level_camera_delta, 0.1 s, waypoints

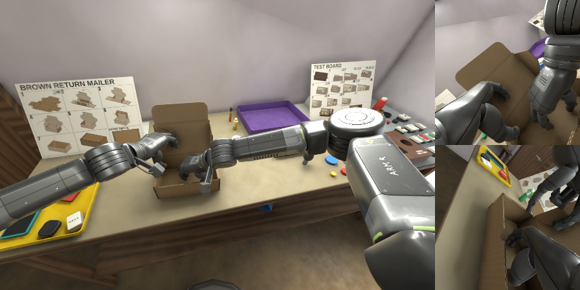R -77 523 365, 2 99 16, -95 -2 30, 50, tips 13 18 124, 23 82 125, 6 83 125, -10 40 65, -21 39 58. L -161 421 393, 13 93 36, -31 38 -87, 63, tips 15 -8 124, 24 -86 125, 6 -85 125, -10 -40 66, -22 -40 59. Base. Camera 541, 1 69 73, 100 -2 0

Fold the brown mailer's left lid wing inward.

R506516500498501497507t501493501i501500500m500499500r500500500l501500499 L460480460485516507502i500500500m500496501r500500499l501500500 B500500500
